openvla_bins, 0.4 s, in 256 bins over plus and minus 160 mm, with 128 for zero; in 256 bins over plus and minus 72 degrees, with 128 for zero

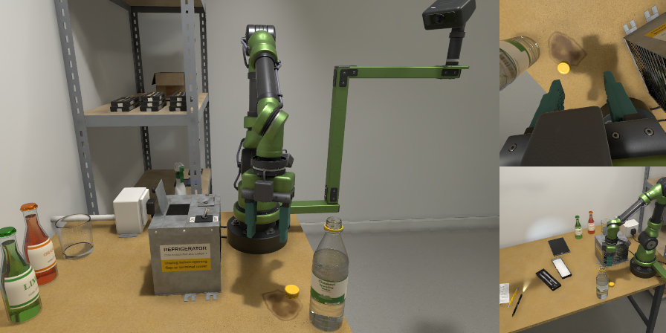R 35 131 654, -1 97 23, -95 -8 29, 56. Camera 467, 0 -95 -30

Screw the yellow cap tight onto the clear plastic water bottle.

160 172 141 134 103 121 152
